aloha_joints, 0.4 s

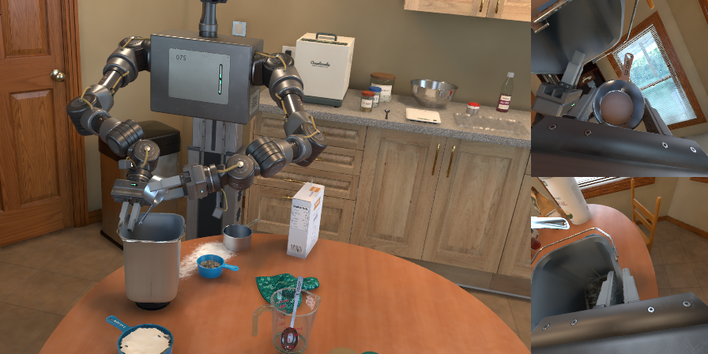R joints 69 2 -77 67 -37 -57 -74, 738 31 205, 78 10 -62, 13 -99 0, 12. L joints 64 28 -50 63 -43 19 5, 751 118 319, 44 -87 -23, 72 19 67, 73. Torso joints 781. Camera 1870 606 868, -91 -18 -38, -23 97 8
[1.116, 0.490, -0.879, 1.092, -0.750, 0.332, 0.092, 0.66, 1.209, 0.043, -1.352, 1.171, -0.643, -0.997, -1.285, 0.11, 0.781]

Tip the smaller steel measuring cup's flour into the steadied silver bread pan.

[1.229, 0.568, -0.965, 1.263, -0.896, 0.050, 0.160, 0.57, 1.210, 0.043, -1.354, 1.172, -0.647, -0.998, -1.288, 0.00, 0.781]
